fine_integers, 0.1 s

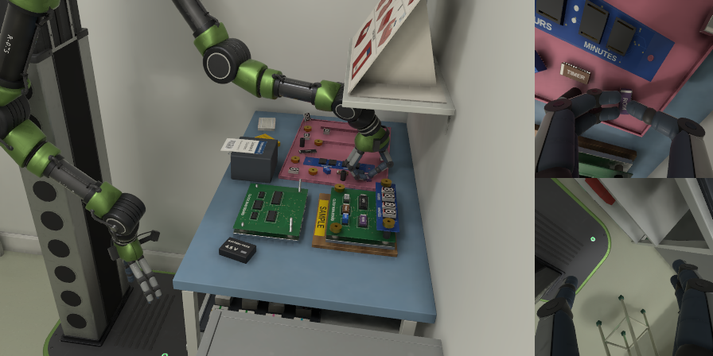R 146 -205 602, 26 -13 -96, 70 -65 28, 126, tips 0 -75 146, 12 74 147, -12 74 147. L 694 88 811, -1 0 -100, 96 27 -1, 7, tips 0 12 128, 12 -12 131, -12 -12 131. Base. Camera 599 -1119 1503, -12 85 -51, 99 15 2
14623,-20496,60236,26533,11763,2690,12610,0,-7487,14558,1152,7368,14672,-1151,7367,14672,69402,8795,81073,-18958,-25007,76,653,0,1169,12842,1152,-1195,13055,-1152,-1193,13057,0,0,0

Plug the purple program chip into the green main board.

14630,-20490,60238,26524,11759,2699,12610,0,-7483,14560,1152,7361,14675,-1151,7361,14675,69158,8632,81489,-19113,-24984,78,0,0,488,12451,1151,-588,12739,-1151,-674,12823,-3,4,0
